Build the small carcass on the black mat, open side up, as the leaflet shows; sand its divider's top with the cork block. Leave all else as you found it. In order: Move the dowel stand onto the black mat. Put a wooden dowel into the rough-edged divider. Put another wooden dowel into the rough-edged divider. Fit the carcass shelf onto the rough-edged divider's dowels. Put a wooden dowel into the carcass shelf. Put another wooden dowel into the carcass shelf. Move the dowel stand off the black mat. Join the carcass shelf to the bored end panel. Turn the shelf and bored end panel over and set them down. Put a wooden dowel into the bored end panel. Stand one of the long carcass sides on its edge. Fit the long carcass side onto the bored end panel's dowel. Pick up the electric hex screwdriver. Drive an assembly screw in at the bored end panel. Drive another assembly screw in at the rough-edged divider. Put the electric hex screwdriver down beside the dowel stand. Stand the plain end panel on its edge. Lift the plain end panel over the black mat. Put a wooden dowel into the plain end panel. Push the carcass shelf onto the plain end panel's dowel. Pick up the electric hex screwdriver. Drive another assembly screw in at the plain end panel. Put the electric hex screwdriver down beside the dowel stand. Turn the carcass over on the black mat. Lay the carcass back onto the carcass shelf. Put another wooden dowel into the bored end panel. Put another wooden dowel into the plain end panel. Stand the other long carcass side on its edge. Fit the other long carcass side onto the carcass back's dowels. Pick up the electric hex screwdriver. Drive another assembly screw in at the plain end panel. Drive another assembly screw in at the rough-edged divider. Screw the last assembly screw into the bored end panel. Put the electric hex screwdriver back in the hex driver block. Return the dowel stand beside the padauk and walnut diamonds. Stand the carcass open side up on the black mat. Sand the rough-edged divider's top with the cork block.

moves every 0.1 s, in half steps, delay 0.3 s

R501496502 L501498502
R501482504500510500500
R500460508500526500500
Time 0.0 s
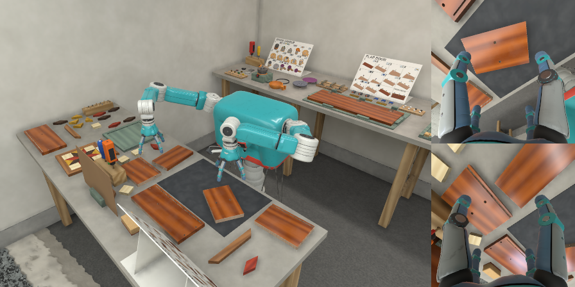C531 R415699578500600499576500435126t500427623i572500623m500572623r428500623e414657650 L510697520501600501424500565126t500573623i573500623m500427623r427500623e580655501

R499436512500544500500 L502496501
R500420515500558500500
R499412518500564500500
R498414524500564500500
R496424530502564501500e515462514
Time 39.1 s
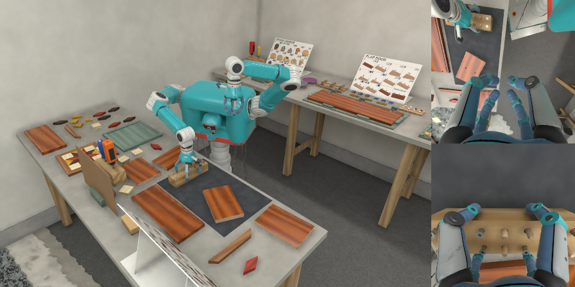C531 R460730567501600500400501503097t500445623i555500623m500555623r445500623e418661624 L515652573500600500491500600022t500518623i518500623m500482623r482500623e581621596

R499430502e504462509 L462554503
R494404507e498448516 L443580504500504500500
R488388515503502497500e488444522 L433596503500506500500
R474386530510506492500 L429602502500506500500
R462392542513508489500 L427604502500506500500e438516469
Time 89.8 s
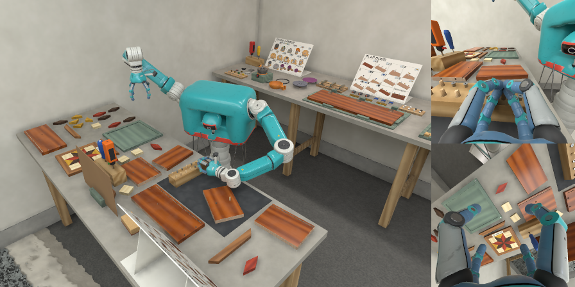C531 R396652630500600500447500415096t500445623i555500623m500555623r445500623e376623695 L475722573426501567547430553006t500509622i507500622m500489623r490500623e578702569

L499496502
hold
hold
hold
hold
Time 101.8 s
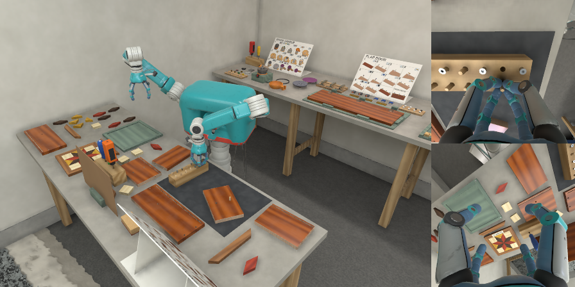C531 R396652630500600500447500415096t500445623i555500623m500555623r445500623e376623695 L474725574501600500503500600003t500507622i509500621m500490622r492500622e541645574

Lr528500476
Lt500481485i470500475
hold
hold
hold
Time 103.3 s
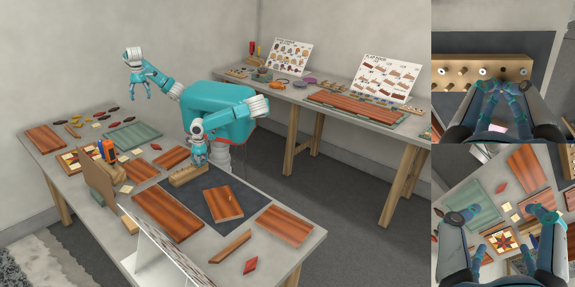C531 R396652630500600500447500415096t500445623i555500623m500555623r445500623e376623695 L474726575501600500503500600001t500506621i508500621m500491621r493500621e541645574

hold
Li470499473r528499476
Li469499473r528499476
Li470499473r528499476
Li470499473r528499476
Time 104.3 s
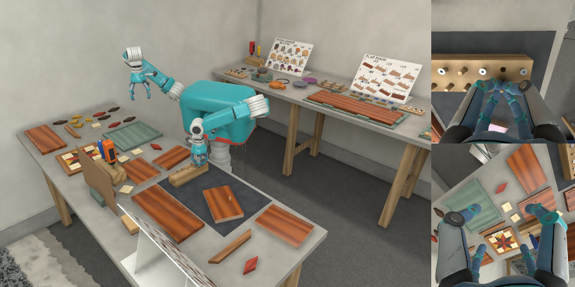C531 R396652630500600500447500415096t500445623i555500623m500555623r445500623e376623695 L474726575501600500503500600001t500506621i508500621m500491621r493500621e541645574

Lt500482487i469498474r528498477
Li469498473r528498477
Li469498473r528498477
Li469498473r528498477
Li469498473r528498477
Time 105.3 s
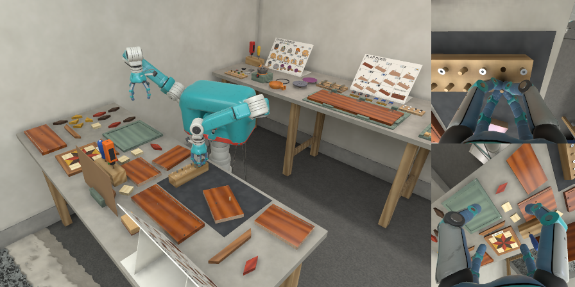C531 R396652630500600500447500415096t500445623i555500623m500555623r445500623e376623695 L474726574501600500503500600001t500506621i508500621m500491621r493500621e541645574

Li469498473r528498477
Li469498473r528498477
Li469498473r528497477
Li469498473r528497477
Li469498472r528497476
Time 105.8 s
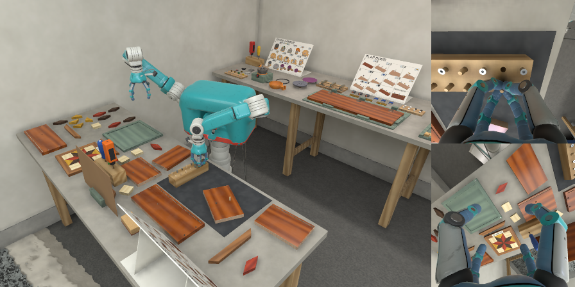C531 R396652630500600500447500415096t500445623i555500623m500555623r445500623e376623695 L474726574501600500503500600001t500506621i508500621m500491621r493500621e541645574

Li469498472r528497477
Li469498472r528497477
Li469497472r528497477
Li469497472r528497477
Li469497472r528497476
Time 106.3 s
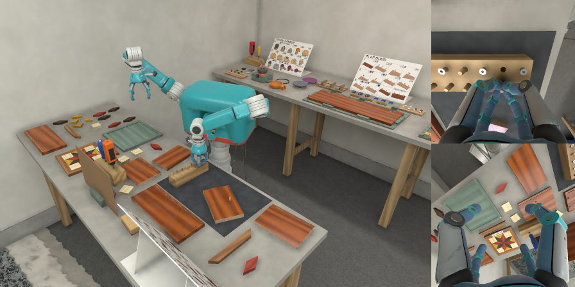C531 R396652630500600500447500415096t500445623i555500623m500555623r445500623e376623695 L474726574501600500503500600001t500506621i508500621m500491621r493500621e541645574

Li469497472r528497477
Li469497472r528497477
Li469497472r528497477
Li469497472r528497477
Lt500483488i469497472r528497477
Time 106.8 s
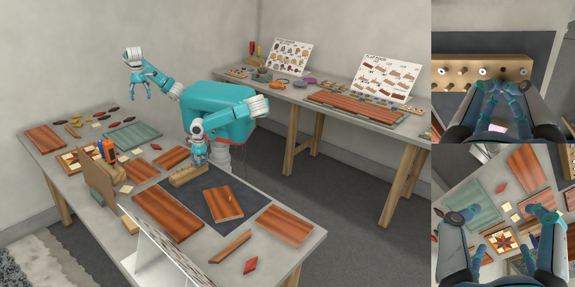C531 R396652630500600500447500415096t500445623i555500623m500555623r445500623e376623695 L474726574501600500503500600001t500506621i508500621m500491621r493500621e541645574

Li469497472r528497477
Li469497472r528497477
Li469497472r528497477
L502496501i469497472r528497477
L504482499501500498500i469497472r528497477
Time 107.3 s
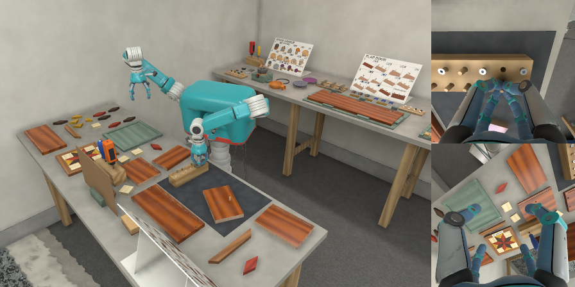C531 R396652630500600500447500415096t500445623i555500623m500555623r445500623e376623695 L474726574501600500503500600001t500506621i508500621m500491621r493500621e541645574

L507456489501496498500i469497472m500533472r528497477
L512438470500490500500i469497472r528497477
L524460432500476500500i469497471r528497476
L535492396500462500500i469497471m500533471r528497476e525512490
L542508379500456500500i469497471r528497476e522520487
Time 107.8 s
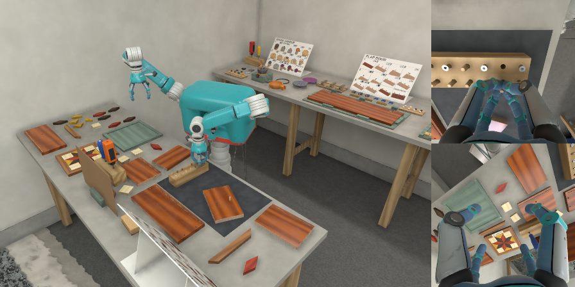C531 R396652630500600500447500415096t500445623i555500623m500555623r445500623e376623695 L475719572502600500501500600001t500506621i508500621m500491622r493500621e544642574

L542508377498454501500i469497471r528497476
L542508379498456499500i469497471r528497476
L542508379500456500500i469497471r528497476
L542508379498456501500i469497471r528497476
L540510384498458501500i469497471r528497476
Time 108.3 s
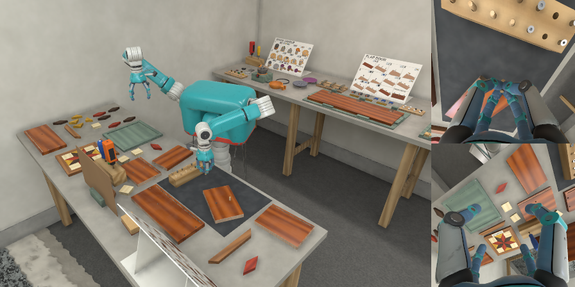C531 R396652630500600500447500415096t500445623i555500623m500555623r445500623e376623695 L485718543501600500464500593001t500506621i508500621m500491622r493500621e549648571

L531520413498468499500i469497471r528497476
L521528443498480499500i469497471r528496476
L509518473498490499500i469497471r528496476
Li469497471m499533470r528496476
Li469497471r528496476
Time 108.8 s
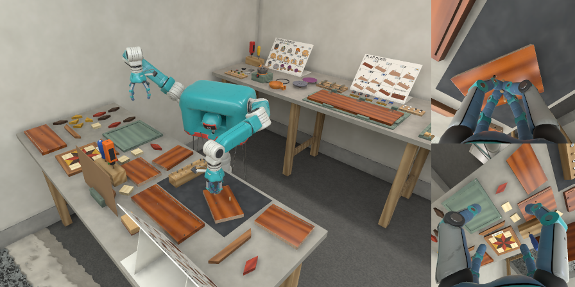C531 R396652630500600500447500415096t500445623i555500623m500555623r445500623e376623695 L495723514501600501434500575001t500506621i507500621m500491622r493500621e542662567

Li469497471r528496476
L502498501t500484489i469497471r528496476
L501504502499500502500i469497471r528496476
L499510502i469497471r528496476
L500512500499500502500i469497471r528496476
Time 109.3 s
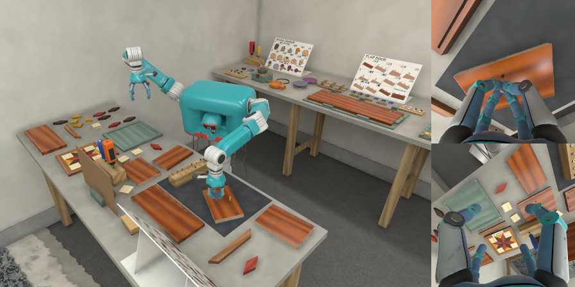C531 R396652630500600500447500415096t500445623i555500623m500555623r445500623e376623695 L495725511501600500432501573001t500506621i507500621m500491622r493500621e541663567

L499510502i469497471r528496476
L499508502i469497471r528496476
L499508502i469497471r528496476
L500510500i469497471r528496476
L502510501i469497471r528496476
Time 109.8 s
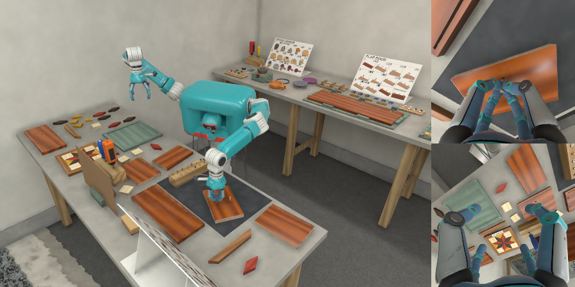C531 R396652630500600500447500415096t500445623i555500623m500555623r445500623e376623695 L495728512500600500431500573001t500506621i508500621m500491622r493500621e542664567

L502508501i469497471m499532471r528496476
Li469497471m499532472r528496476
Li469497471m499531473r528496476
Li469497471m499531473r528496476
Li469497471r528496476
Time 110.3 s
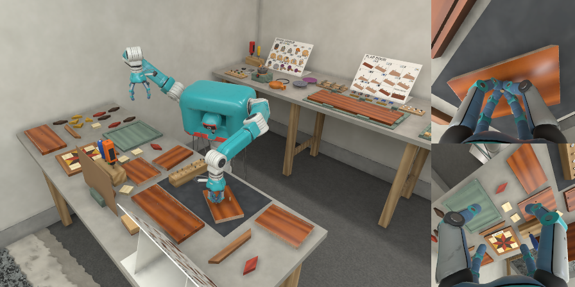C531 R396652630500600500447500415096t500445623i555500623m500555623r445500623e376623695 L495730512500600500432500573001t500507621i508500620m500492621r493500621e542665567

Li469497471m499532472r528496476
Li469497471m499532472r528496476
L502508501i469497471m499531473r528496476
L502510501i469497471m499531473r528496476
L502510501i469497471m499531473r528496476
Li469497471m499531473r528496476
L502504501i469497471m499531473r528496476
L502500501t500487492i475498480m499525482r523498484
Lt500495498i490499495m500510495r508499496
L502500501t500501500i501500500m500499500r499500500
Lt500502500i502500500m500498500r498500500
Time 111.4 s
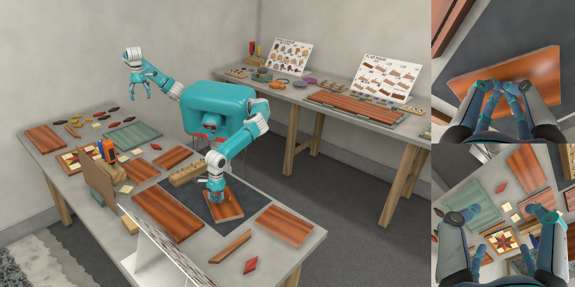C531 R396652630500600500447500415096t500445623i555500623m500555623r445500623e376623695 L495730512500600500432500573001t500507621i508500621m500492621r493500621e542665567

Lt500502499
hold
L502496501
L502486501r500500499
L502476501
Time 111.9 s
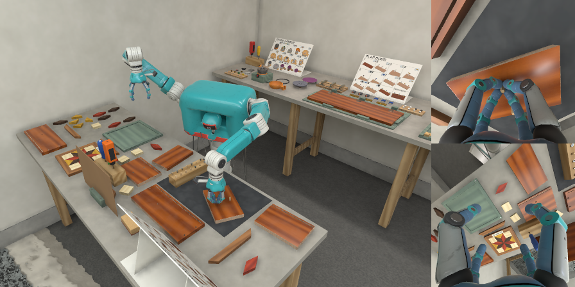C531 R396652630500600500447500415096t500445623i555500623m500555623r445500623e376623695 L495731511500600500432500573007t500510622i510500621m500490622r490500622e542665566

L502472501
L502476501t500503502i500500502m500501502r500500502
L503486497i499500502
L505494495m500503501r501500502
Li496500500m500505500r503500501
